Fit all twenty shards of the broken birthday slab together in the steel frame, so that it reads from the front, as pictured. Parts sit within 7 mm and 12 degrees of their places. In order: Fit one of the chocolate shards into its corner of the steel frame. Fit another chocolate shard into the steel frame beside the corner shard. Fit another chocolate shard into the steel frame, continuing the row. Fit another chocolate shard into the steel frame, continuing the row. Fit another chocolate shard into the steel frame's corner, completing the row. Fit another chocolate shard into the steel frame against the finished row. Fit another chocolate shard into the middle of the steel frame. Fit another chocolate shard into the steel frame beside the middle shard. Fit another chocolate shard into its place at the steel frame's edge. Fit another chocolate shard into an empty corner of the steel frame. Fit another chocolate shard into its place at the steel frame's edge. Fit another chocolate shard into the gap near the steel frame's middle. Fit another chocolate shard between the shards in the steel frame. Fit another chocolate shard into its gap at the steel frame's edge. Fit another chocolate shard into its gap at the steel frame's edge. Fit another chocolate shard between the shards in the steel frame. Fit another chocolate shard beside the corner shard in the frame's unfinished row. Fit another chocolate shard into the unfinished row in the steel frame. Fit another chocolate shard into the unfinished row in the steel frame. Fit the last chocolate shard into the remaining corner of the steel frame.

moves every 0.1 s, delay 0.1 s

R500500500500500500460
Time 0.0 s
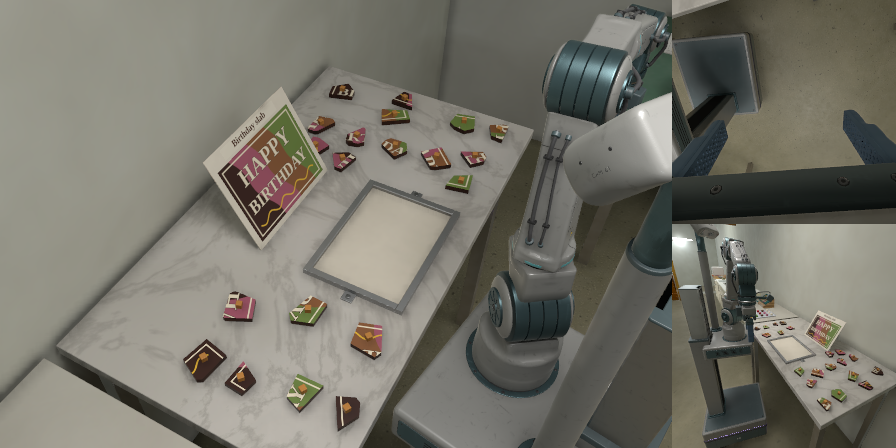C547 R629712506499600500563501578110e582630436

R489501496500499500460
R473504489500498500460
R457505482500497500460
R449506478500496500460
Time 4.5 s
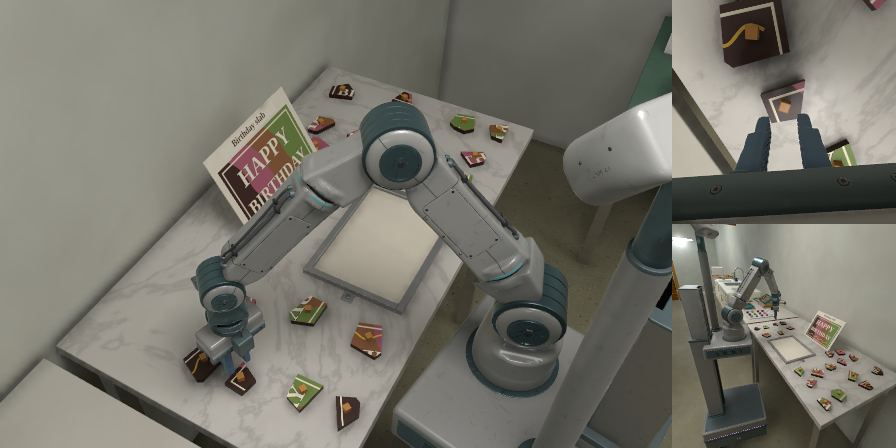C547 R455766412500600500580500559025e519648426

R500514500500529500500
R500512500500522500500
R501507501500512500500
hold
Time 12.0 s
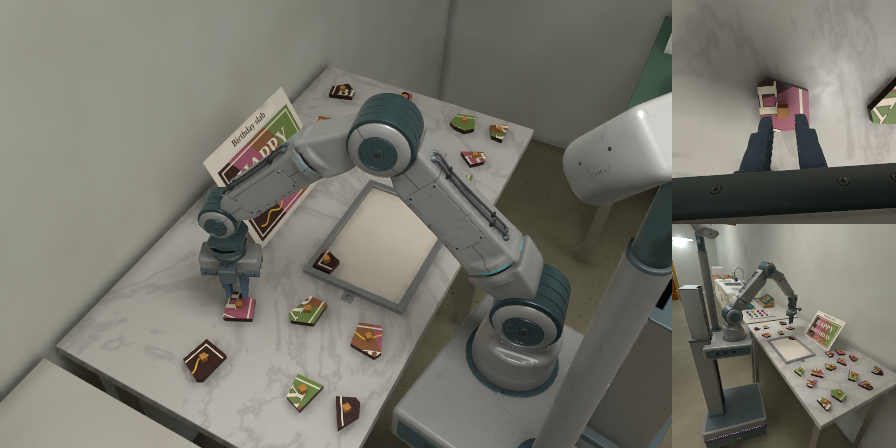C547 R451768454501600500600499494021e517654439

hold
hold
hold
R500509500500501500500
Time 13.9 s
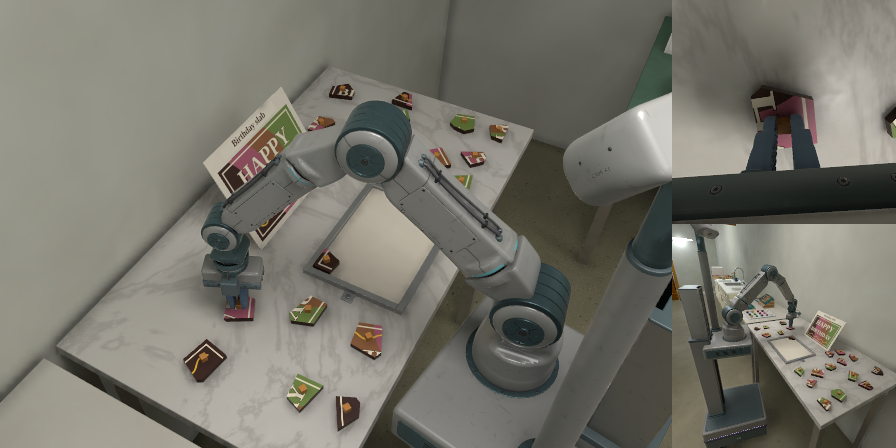C547 R451777454500600499600500492013e513658440

R501485501500498500500
R506477505500490500500
R515473511500478500500
R523476517500468500500
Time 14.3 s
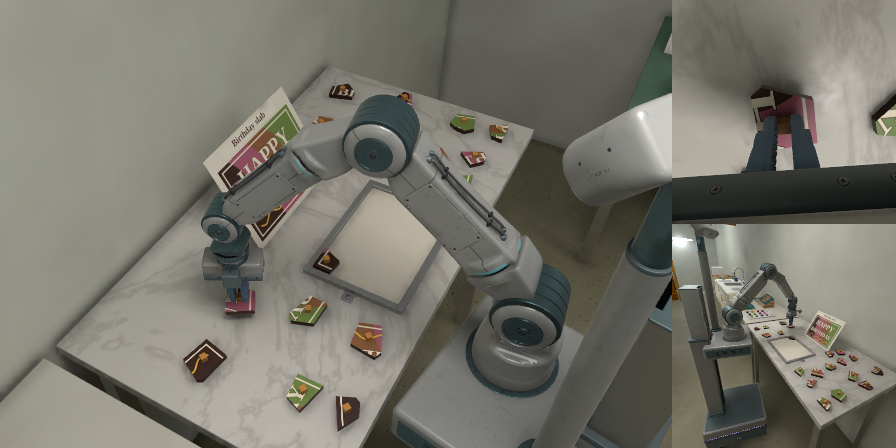C547 R453769455501600499600500507013e519653441

R528483522500462500500
R530491522500459499500
R530496522500457499500
R528498521500457500500
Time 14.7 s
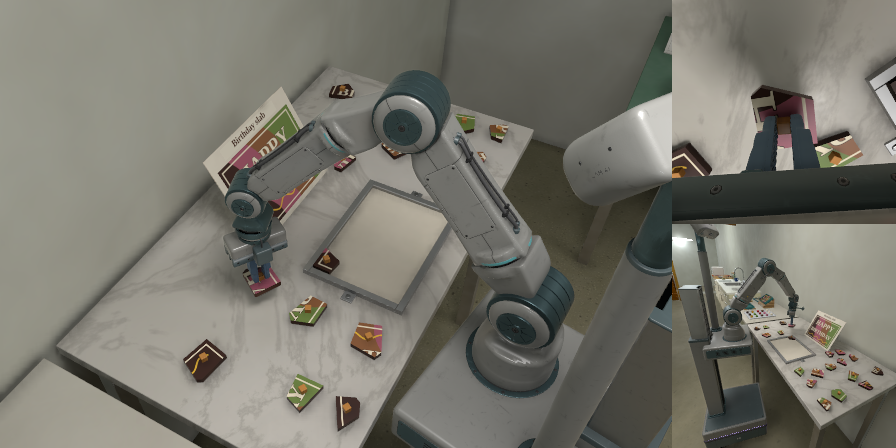C547 R465764464501600500581499559013e529648448

R527499521500457500500
R526499520500457499500e523497521
R526499519500456499500
R526500519500457499500
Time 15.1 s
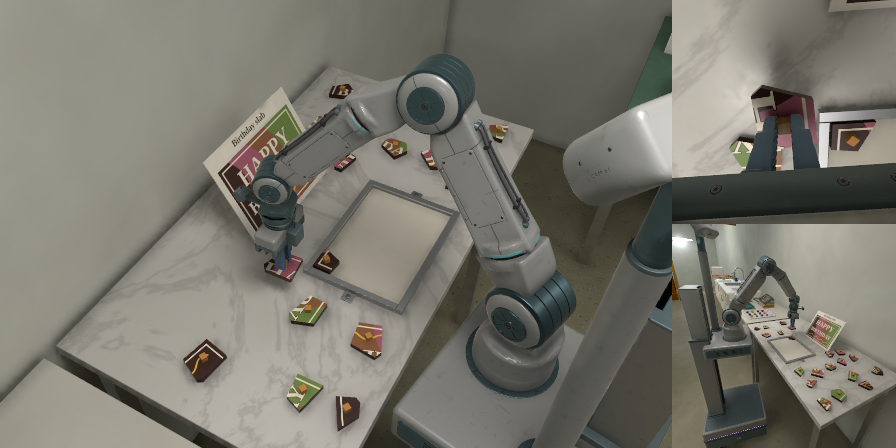C547 R476764472502600500532500595013e539646456

R526500520500457500500
R526500520499457500500
R527500521499457500500
R529501522500457500500
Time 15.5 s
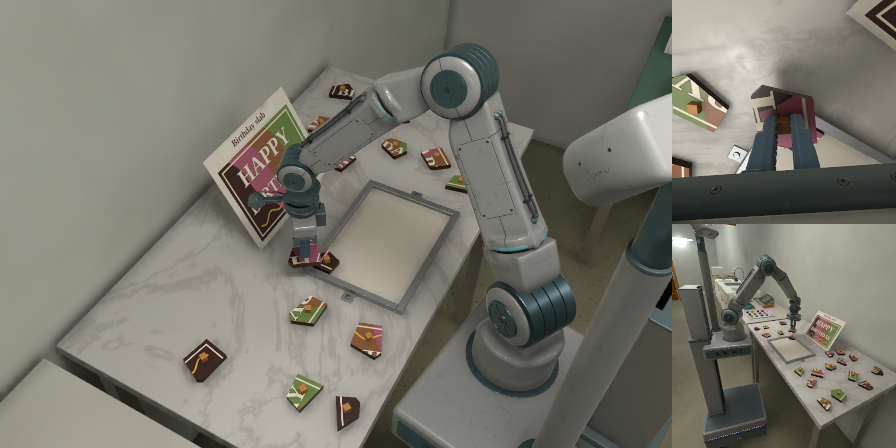C547 R487764480501600499473501596013e548646462

R530502522500457500500
R531505523500459499500
R531508524500462499500
R526512520500469500500e521507519
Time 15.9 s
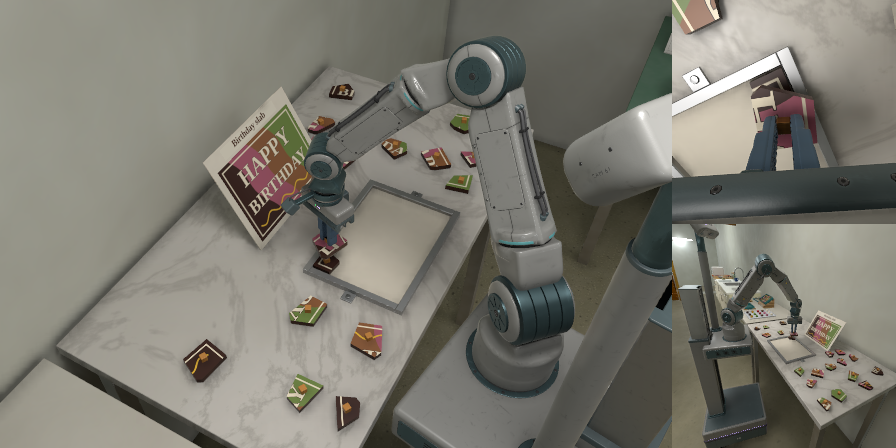C547 R499766488502600500425501566013e559647469

R517516512500479500500e513509517
R508515506500489500500
hold
hold
